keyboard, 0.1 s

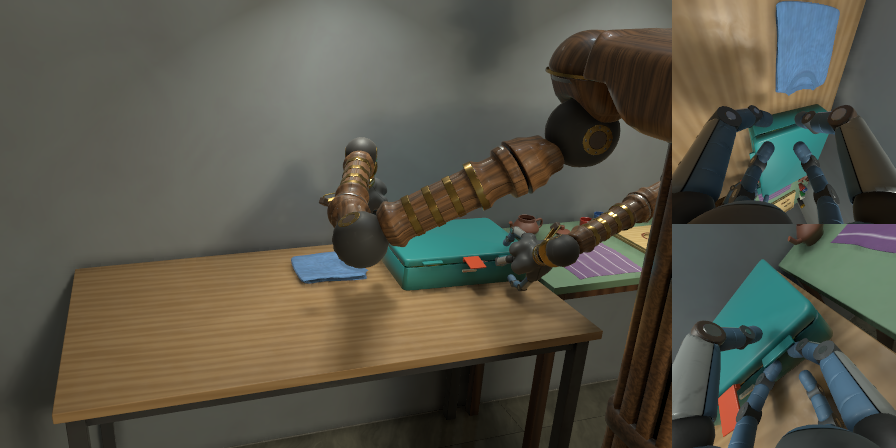R 533 790 1744, -20 50 84, 12 87 -49, 83, tips 0 -55 179, 19 1 180, 0 48 179, -19 1 179. L 103 672 1693, 10 88 47, -86 -15 48, 50, tips 0 35 179, 35 0 178, 0 -35 179, -34 0 178. Base. Camera 872, 1 37 93, 100 -3 0

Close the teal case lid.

R> f2 s1 x1 ring -2 -1 -1
